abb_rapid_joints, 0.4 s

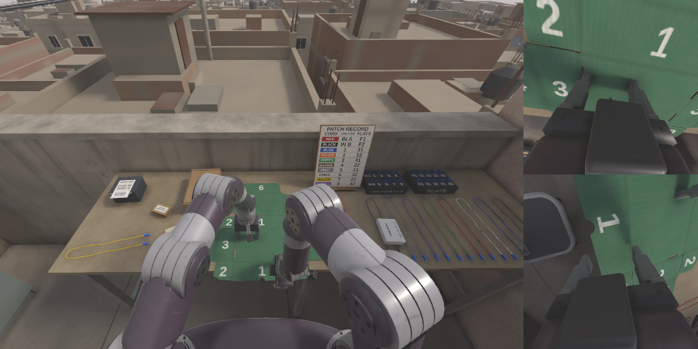R joints -24 22 62 100 0 -24 -67, 346 -62 26, 31 14 -94, 95 0 31, 75. L joints -17 63 13 76 -1 29 17, 504 53 15, 0 0 -100, -1 -100 0, 70. Torso joints 775. Base. Camera 21 -1 835, 72 -1 -69, -1 -100 0
T_ROB_R: MoveAbsJ [-23.7,22.1,61.5,100.2,-0.3,-23.6,-67.2], vmax, fine, tool0;
T_ROB_R: g_MoveTo 75.0;
T_ROB_L: MoveAbsJ [-17.1,62.5,12.6,76.0,-0.5,28.6,17.2], vmax, fine, tool0;
T_ROB_L: g_MoveTo 69.8;
Set_torso [774.7];
Set_base [0.0,0.0,0.0];

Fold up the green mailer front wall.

T_ROB_R: MoveAbsJ [-21.6,24.0,59.8,97.4,-1.8,-20.9,-67.8], vmax, fine, tool0;
T_ROB_L: MoveAbsJ [-17.4,64.2,12.8,75.1,-2.9,28.9,19.6], vmax, fine, tool0;
T_ROB_L: g_MoveTo 71.0;
Set_torso [773.7];
Set_base [0.1,-0.1,0.0];
